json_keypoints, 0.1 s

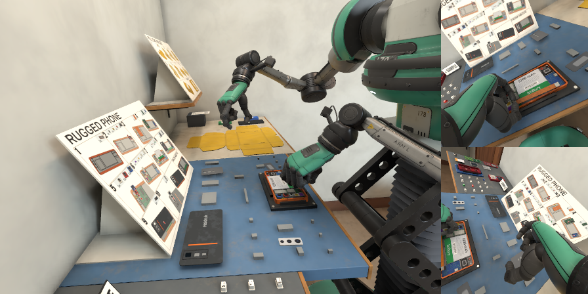R 407 -202 169, -10 12 -99, 74 67 0, 36, tips 15 12 112, 15 82 113, 7 43 74, -10 40 67, -21 39 59. L 265 -55 30, 0 -20 -98, -100 -1 1, 0, tips 17 -36 107, 19 -55 107, 6 -44 67, -10 -42 60, -22 -41 55. Base. Camera 446 508 349, 3 -95 -32, -100 0 -8
{"right": {"points": [419.3, -216.1, 287.4, 386.1, -220.2, 168.9, 427.5, -183.1, 169.1], "thumb": [15.3, 12.1, 111.8], "index": [14.9, 82.2, 112.5], "middle": [6.6, 43.1, 74.3], "ring": [-9.9, 40.1, 66.6], "little": [-21.0, 38.7, 59.5]}, "left": {"points": [265.6, -31.3, 147.9, 255.0, -55.4, 30.4, 275.0, -55.2, 30.2], "thumb": [17.4, -35.6, 106.8], "index": [19.1, -54.6, 107.1], "middle": [6.4, -43.6, 67.4], "ring": [-10.0, -41.6, 59.8], "little": [-21.8, -40.7, 54.6]}, "base": [0.0, 0.0, 0.000]}

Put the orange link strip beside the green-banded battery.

{"right": {"points": [419.1, -215.9, 287.4, 386.0, -219.9, 168.9, 427.3, -182.8, 169.1], "thumb": [15.2, 12.0, 111.8], "index": [14.4, 81.5, 112.7], "middle": [6.6, 43.2, 73.6], "ring": [-10.7, 40.3, 66.0], "little": [-20.7, 39.1, 59.6]}, "left": {"points": [263.3, -28.7, 141.2, 254.2, -55.0, 24.1, 274.2, -54.4, 24.1], "thumb": [18.2, -39.6, 104.6], "index": [19.5, -52.2, 105.8], "middle": [6.4, -43.6, 67.3], "ring": [-10.0, -41.8, 59.5], "little": [-21.1, -40.3, 54.9]}}
